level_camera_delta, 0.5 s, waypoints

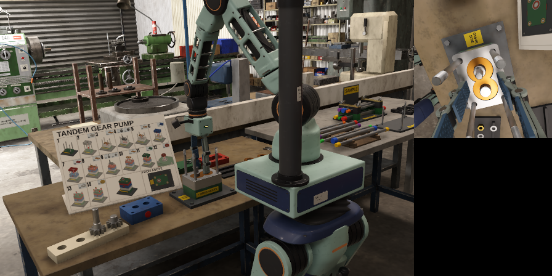R -48 494 1377, 0 100 0, -56 0 83, 53. Base. Camera 608, -1 27 96, 100 5 0

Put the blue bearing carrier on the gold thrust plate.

R490376494 B500500500
